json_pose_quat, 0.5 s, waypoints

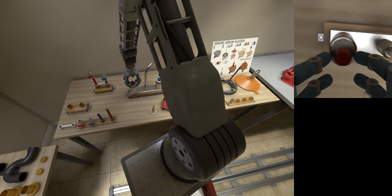R 737 -12 144, 0 0 -100, -19 -98 0, 32, tips 19 -24 147, 18 24 146, -18 24 147, -18 -24 146. Base. Head -28 54. Camera 199 156 721, 53 -27 -81, -46 -89 0
{"arm": {"position": [0.737, -0.012, 0.144], "rotation": [0.000, 0.995, -0.096, 0.001], "gripper": 0.032, "thumb": [0.019, -0.024, 0.147], "index": [0.018, 0.024, 0.146], "middle": [-0.018, 0.024, 0.147], "ring": [-0.018, -0.024, 0.146]}, "base": [0.000, 0.000, 0.000], "head": [-0.481, 0.936]}

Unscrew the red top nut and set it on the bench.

{"arm": {"position": [0.749, 0.001, 0.144], "rotation": [0.001, 0.819, -0.574, -0.001], "gripper": 0.033, "index": [0.018, 0.025, 0.146], "middle": [-0.018, 0.023, 0.146], "ring": [-0.018, -0.023, 0.147]}, "head": [-0.498, 0.928]}
